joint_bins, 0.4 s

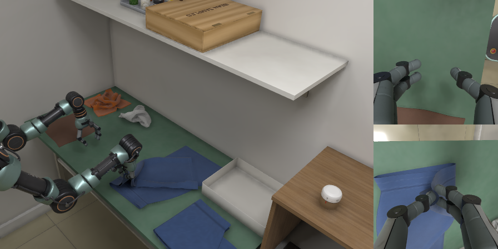R joints 29 -1 81 19 -106 -88, 574 -154 127, 5 33 -94, -9 94 32, 0, tips 0 -8 145, 12 6 147, -12 7 147. L joints 26 -2 84 8 -102 7, 582 180 112, 15 -18 -97, -99 -8 -13, 47, tips 0 33 146, 12 -31 147, -12 -31 147. Torso joints 762. Base. Camera -13 -1192 1243, 55 61 -58, 76 -65 4

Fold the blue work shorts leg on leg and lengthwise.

130 138 112 127 136 118 0 128 128 128 128 128 128 128 128 128 128 128 128 128 128 128 96 128 128 128 128 128 128 128 128 128 128 128 128 128
